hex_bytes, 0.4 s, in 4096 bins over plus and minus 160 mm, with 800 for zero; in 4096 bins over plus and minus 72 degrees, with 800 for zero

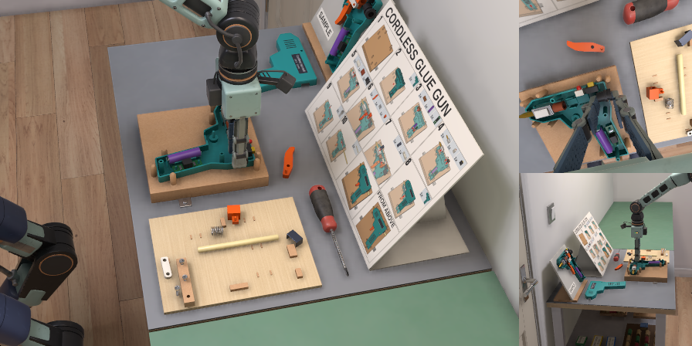R -14 989 968, 0 100 0, 22 0 -98, 26. Base. Camera 1880, 2 73 68, 100 -3 0

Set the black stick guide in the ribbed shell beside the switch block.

81681B800800800800DAE800800800
